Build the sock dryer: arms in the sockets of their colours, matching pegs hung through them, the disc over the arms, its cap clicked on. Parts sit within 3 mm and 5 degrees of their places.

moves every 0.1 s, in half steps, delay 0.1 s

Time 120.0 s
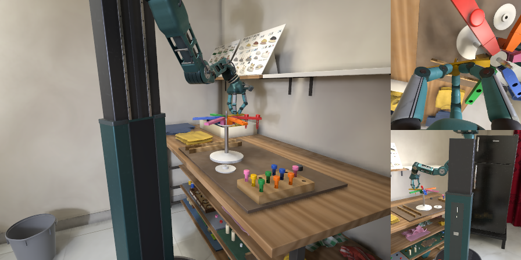C513 R549541541498600496401498483014t500484651i513508651m488507651e501492484

R500508497503500500500t500503499i496498498m504497498
R500502497506500497500t500499500i501500500m499500500
R500500497t500499500i501501500m499501500
Rt500498499i501501500m499501499
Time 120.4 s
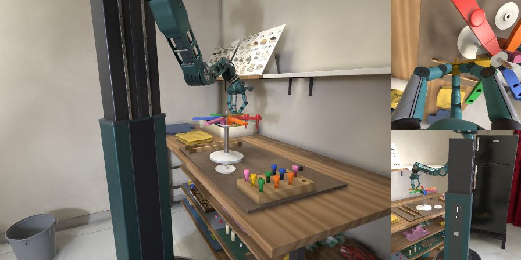C513 R549541541500600499401499483018t500482652i514508651m486508652e499494482

R499502499t500498499i502501500m498501499
Rt500496500i504502501m497502500
Rt500497500i505503501
Rt500499500
R500494500t500501500i505503501
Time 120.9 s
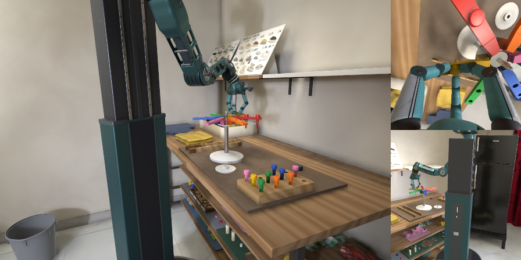C513 R549541541500600499401499483024t500478651i516509650m483510652e499494482

R500472497
R500454486501504499500i502501501m498501500
R494454449503514500500t500498501m497502500
R488466415503522500500i501500501
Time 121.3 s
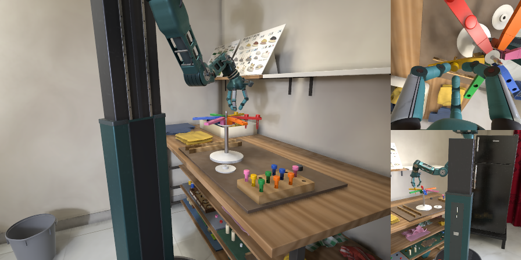C513 R549535539500600500401500486027t500479651i520512651m482511652e499494482

R486482397501522501500t500497501m498501501
R487496390499520501500
R487504390499520501500
R489510391499520501500
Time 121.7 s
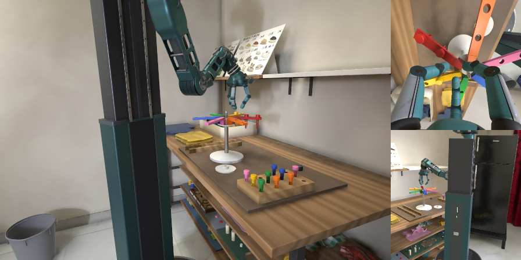C513 R545531513500600501400500504031t500476652i521512652m479512653e494505466

R490514393499518501500
R490518393497518503500
R490522393497518503500
R493526393497520503500
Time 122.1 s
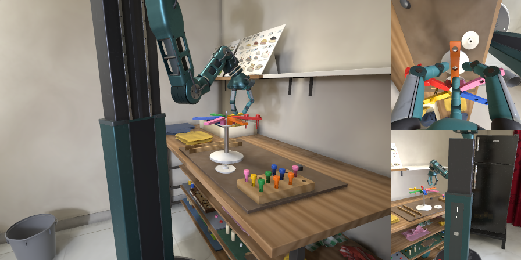C513 R543534493499600501401498516031t500476652i521512652m479512653e489509454

R496532395497520500500
R499536398497520500500
R500540400497520500500
R500544402497520500500
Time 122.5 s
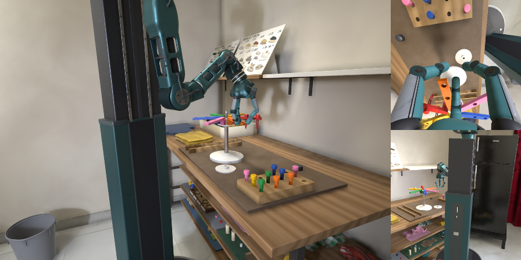C513 R542542469498600500405498531031t500476652i521512652m479512653e480512441

R503550405497522500500
R504554407496522499500
R504556407496522499500
R503560411497522497500
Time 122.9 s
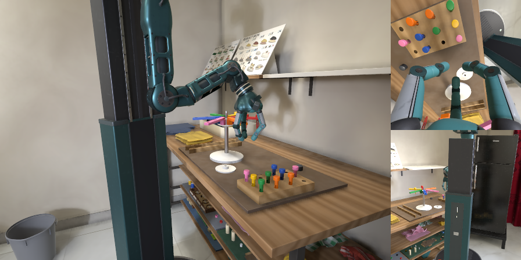C513 R543553448498600499411498546031t500476652i521512652m479512653e471513434

R503566417499524496500
R505566426500524497500
R505558446500520497500
R502542469500514497500
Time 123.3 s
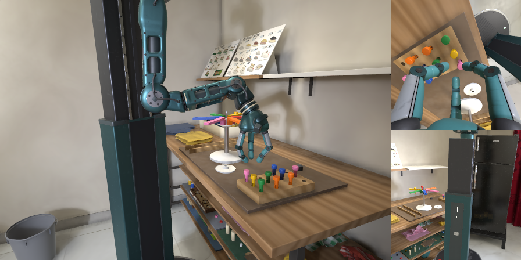C513 R544568430499600500422499562031t500476652i521512652m479512653e465513435

R501522487
R500506497499502499500
hold
hold
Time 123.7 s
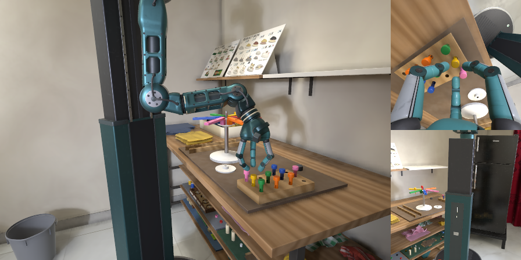C513 R544571428500600500424500565031t500476652i521512652m479512653e465513435

hold
hold
R503500500
hold
hold
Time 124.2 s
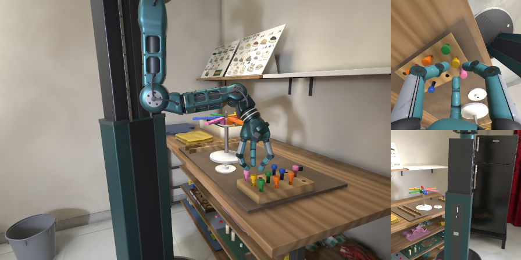C513 R544571428500600500424500565031t500476652i521512652m479512653e465513435

hold
R501516499
R501530499
R500534500
R500530500t500502501i499499501m503498500
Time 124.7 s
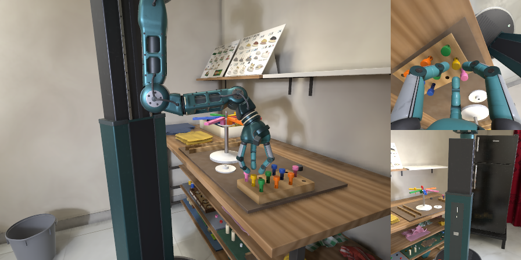C513 R544575428500600500424500565031t500476652i521512652m479512653e465513435

R500518500t500504501i497498501m505497500
Rt500505500i496498500
R500502500t500506500i495497500m505497500
Rt500503499i497498499m501499499
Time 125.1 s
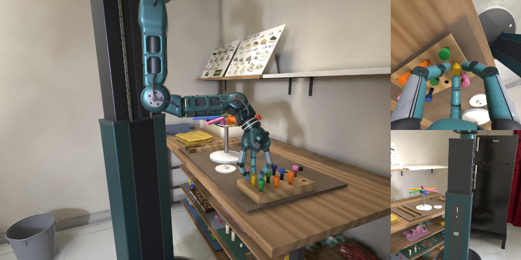C513 R544579428500600500424500565023t500480653i518510653m483510653e466513435

Rt500508497i491495496m510494495
Rt500514493i483490490m518490490
Rt500516492i480488488m521488488
R500496500t500517491i479488487m521488487
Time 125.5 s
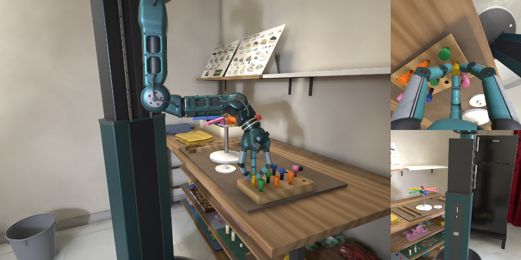C513 R544579428500600500424500565016t500484652i515508652m487508651e466513435

R500476500
R499454501500498500500t500516492i481489488m519489488
R499432507499492501500t500515492
R497418517499488501500
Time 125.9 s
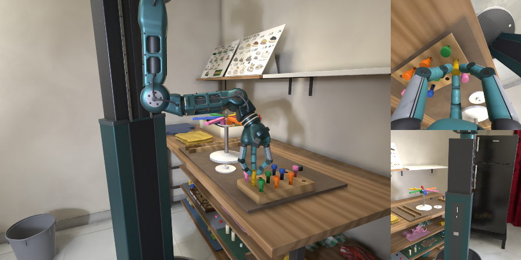C513 R544572428500600500423500564015t500484652i514508651m487507651e465513435

R498412537497482503500i482489489m518489489
R496414552497476503500
R495420565499476504500
R494424572501476504500t500515493
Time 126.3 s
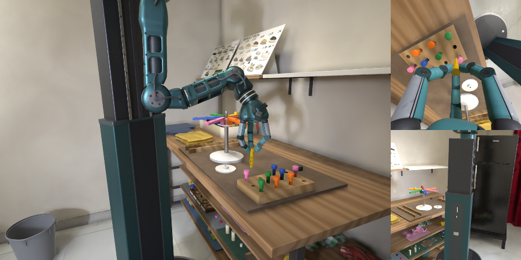C513 R543553437499600498414500552015t500484652i514508651m487507651e468513434

R495428576503476503500
R497434581503476503500i482489489
R498438585503478503500i483489489
R500442589503478503500t500514493i483490490m517490490
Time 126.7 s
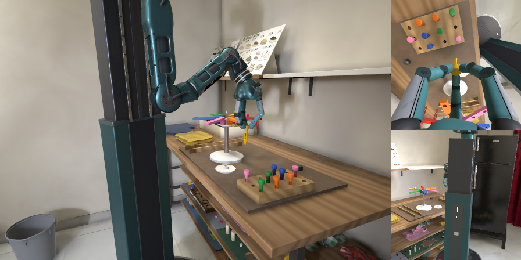C513 R542537454498600498406499535015t500484652i514508651m487507651e477513438

R503448595503476503500
R506452595503476500500t500513493i484490491m516490490
R507458596503478500500i485490491
R508464597503480500500m516491491
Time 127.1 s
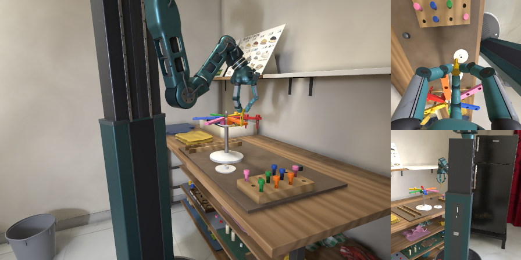C513 R543526475498600499402498518015t500484652i514508651m487507652e489510449

R511468600504480499500t500513494i485490491
R514474600504480499500
R517480603503480497500
R518486602501480499500
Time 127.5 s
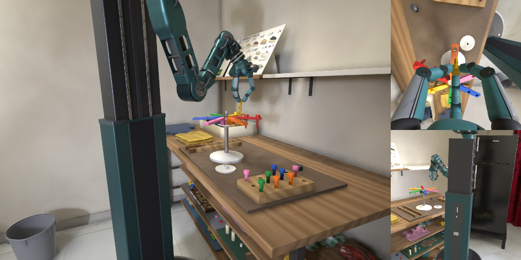C513 R546519497499600500400499503015t500484652i514508651m487507652e497505463

R520490603501482499500
R521494602501482499500
R523498603501482499500t500512494i486491492m515491491
R524502602503482500500
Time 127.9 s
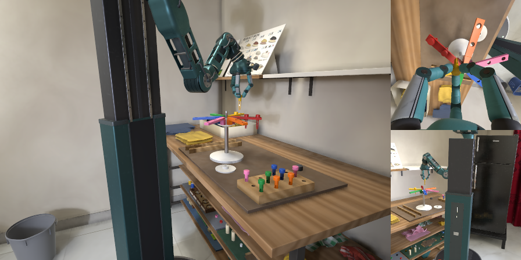C513 R549518517499600500401499490015t500484652i514508651m487507652e501499473

R524506602503482500500
R525512600500482500500
R524520590499482501500
R521526579497484503500
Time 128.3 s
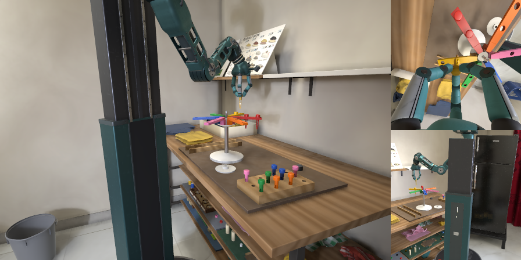C513 R555519543498600499403498474015t500484652i514508652m487507652e507485489

R513530552499488501500
R507528524500492500500
R504518507500496500500i486490492
Ri486490492
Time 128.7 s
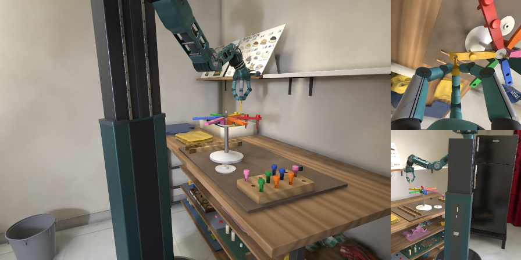C513 R557525552497600496406496467015t500484652i514508652m487507652e509479493

Ri486490492
Ri486490492
Ri486490492m514491492
R500506497500500497500i486490492m514491492
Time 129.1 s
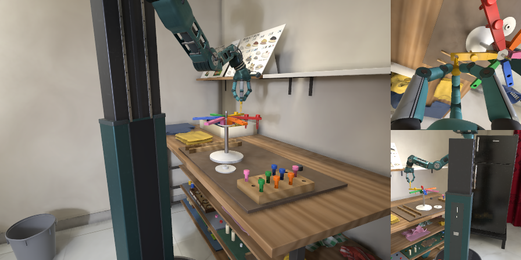C513 R558526552497600497406496467015t500484652i514508652m487507652e509480493

R500510497499500496500i486490492m514491492
R499516499i487490492m514491492
R499522499i487490492m514491492
R499532499i487490492m514491492
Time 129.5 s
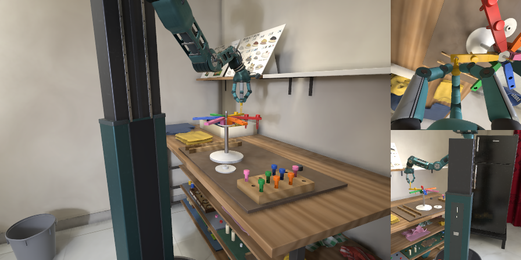C513 R558528552499600496406498467015t500484652i514508652m487508652e508481493

R499540499i487490492m514491492
R497544497i487490492m514491492
R497552494i487490493m515491492
R499554496496500501500t500513493i486490492m515490491
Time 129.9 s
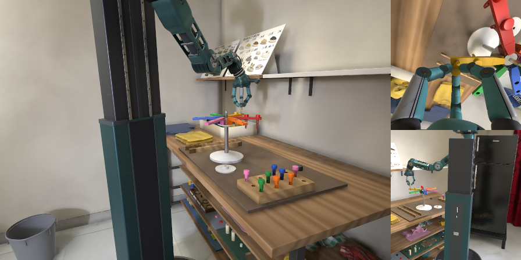C513 R557535552499600497406498467015t500484652i514508651m487508652e507482492

R500550497492500506500i486490491m516490490
R500546500490500507500i486490492
R501542499490500507500t500514493i484489491m517489490
R499532496494500506500t500516492i481487489m519488488
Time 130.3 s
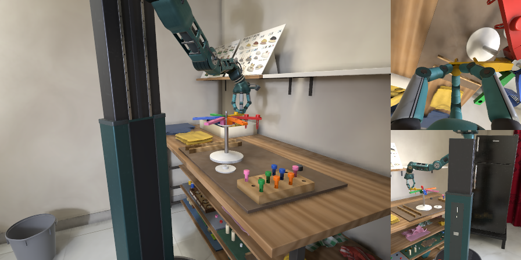C513 R558542552497600492406494466015t500485651i514508651m487507651e510475496

Rt500519490i476486484m524486483
hold
Rm524486484
R494528492t500514493i481489489m519489489
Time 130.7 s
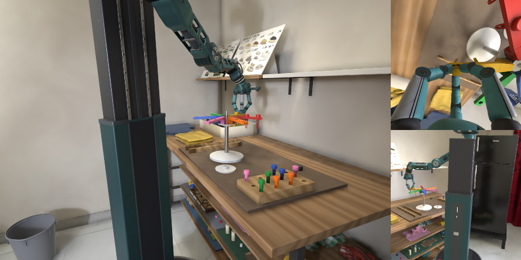C513 R558543553496600492406494466014t500485651i514508651m487507651e510475496

R494522492499500501500t500505498i493496497m507496497
R493514490503500500500t500499500i501500500m499500500
R493506490506500497500t500499500i501501500
R496502493506500497500t500498500i502501500m499501499
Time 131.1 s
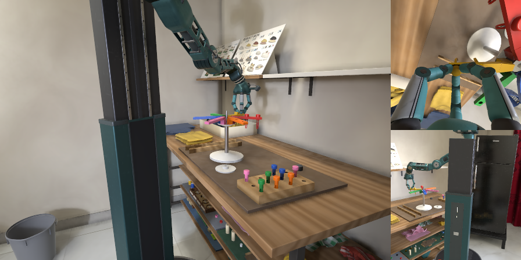C513 R557542552498600494406496466017t500484651i515509651m486508652e508481493

R499502496503500497500t500497500m499501499
R500502497t500496500i504502501m497502500
Rt500496500i505503501m497502500
Rm498501500
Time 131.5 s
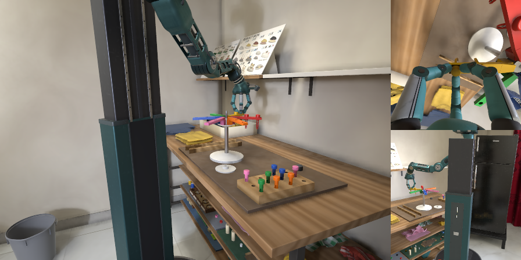C513 R557542552500600496406498466022t500480651i516509650m484510651e507483491

Rt500499500i505503502
Rt500501500
R500498500i504503502
R499480499
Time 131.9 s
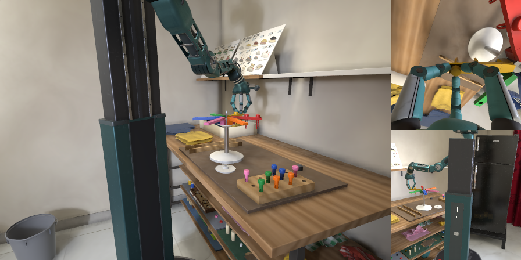C513 R557542551500600496406498466025t500479651i519511651m482510651e507483491

R500460492500502500500
R500452463504512499500t500499501i500500501m498501501
R498456428507524498500t500497501m497502501
R496470404506526500500t500497501
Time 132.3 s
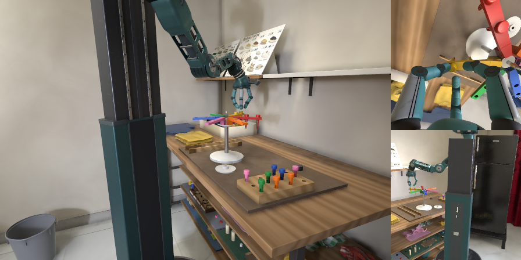C513 R557533544500600499403500475029t500478652i521512653m481511652e505489485

R497482394503524500500
R497492394503522500500
R497498394501520501500
R500504394499520501500
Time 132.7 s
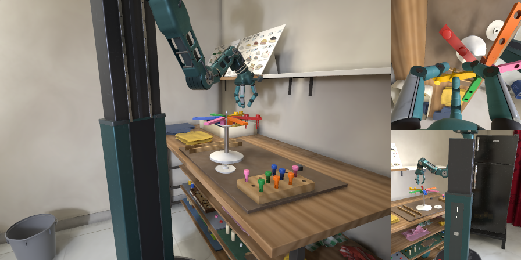C513 R556530521500600502400500491031t500477652i521512653m479512652e501500471

R500508394499520501500
R499512393499520501500
R499514395499520501500
R499520395499520501500
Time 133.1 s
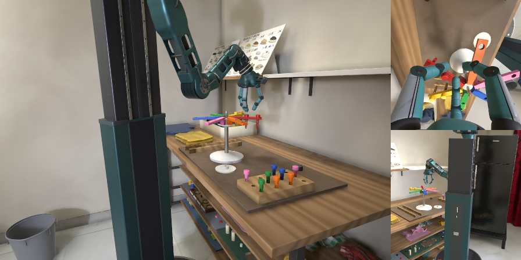C513 R556533498500600502400500507031t500477652i521512653m479512652e497507458

R500526400499520501500
R500530402497520500500
R503536402497520500500
R503542402497520500500
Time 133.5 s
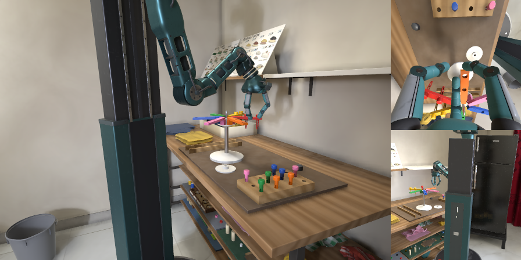C513 R556539475499600502402499522031t500477652i521512653m479512652e490511446

R503546408497520500500
R504550409497520500500
R504554412497520500500
R505560415499522499500
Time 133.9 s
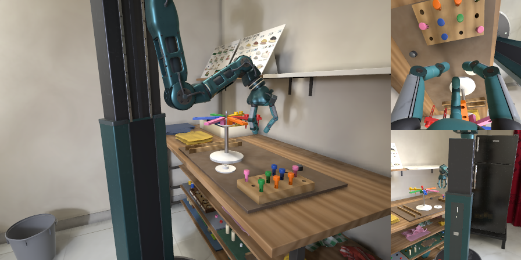C513 R557550455499600500407499537031t500477652i521512653m479512652e483512439

R505564418499522499500
R505566424497522497500
R503568431497522497500
R502560449499518499500
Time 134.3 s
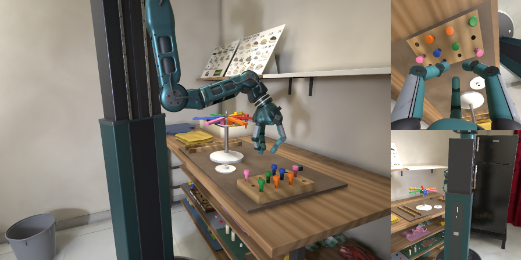C513 R558563440500600500414500550031t500477652i521512653m479512652e479513437

R501546467500514500500
R501524484500508500500
R501506496
R500500500499500499500
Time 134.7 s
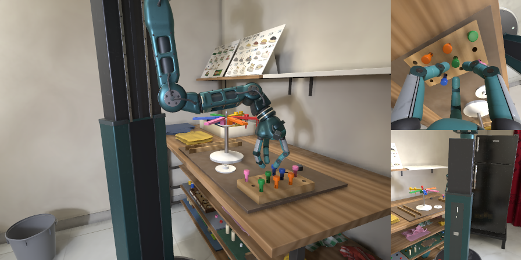C513 R558571434500600500418499558031t500477652i521512653m479512652e478513436

hold
R500502500
R500514500
R500528500
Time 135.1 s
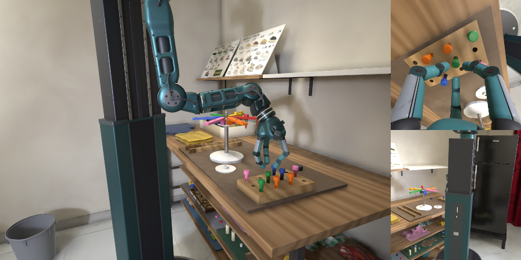C513 R558572434500600500418500558031t500477652i521512653m479512652e478513436

R500534500
R503530500t500502501i497498500m502499501
R500518500t500504501i495497500m504498501
R500506500t500505500m504498500
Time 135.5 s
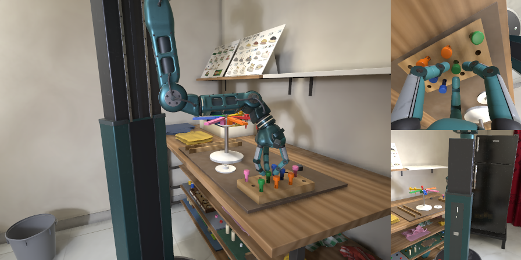C513 R558578434500600500418500558027t500478653i519511653m481511653e479513436

Rt500506500i495497500m505497500
R500500500t500504498i495497497m506497497
Rt500512495i485491492m515491492
Rt500503499i497498499m503498499
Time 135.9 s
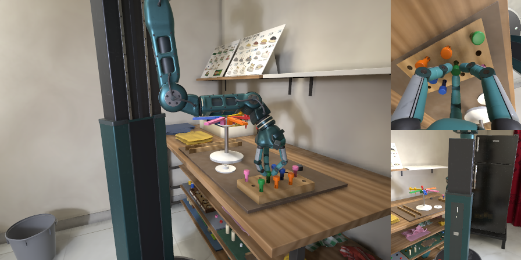C513 R558579434500600500418500558017t500483652i514508652m485509652e479513436

Rt500508497i490494496m510494496
R500496500t500514493i482490490m518490490
R500478500t500517492i479488487m521488487
R499456501t500514493i482490489m518490489
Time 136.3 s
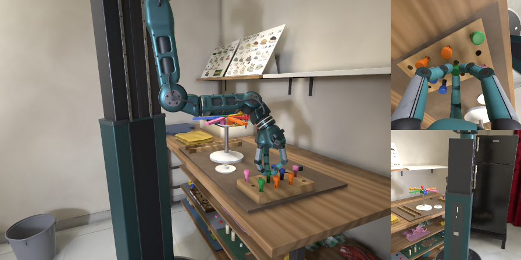C513 R558577434500600500418500558015t500485652i513508652m486508652e479513436

R496434507500496500500t500512494i485491491m516491491
R493418513499492501500t500510495i486492492m514492492
R488412527497486503500t500509496i488493493m513493493
R482410541497482506500m512493494
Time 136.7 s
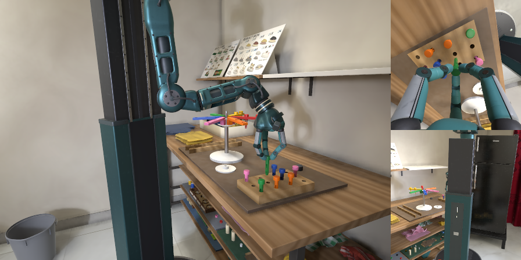C513 R557562436500600499416500554015t500485652i513508652m486508652e478513436

R481412548497480506500t500508496i489494494m511493494
R479414553499480504500
R480416558501478504500i490494494m510494494
R480420561501478504500i490494495
